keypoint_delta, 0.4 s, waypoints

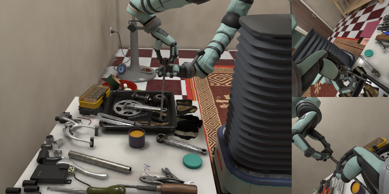R 58 364 855, -45 0 -90, -90 0 45, 0, tips 16 29 90, 16 44 91, 5 38 53. L 67 314 860, 0 100 1, -94 0 35, 13, tips 12 -24 105, 18 -50 106, 4 -49 105. Camera 969, 0 46 89, 100 0 0

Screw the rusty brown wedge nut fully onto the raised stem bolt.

R499500500505500498497500502t500509496i502492495m500500500 L498500501524499506476499490t501482494i499512496m500506497
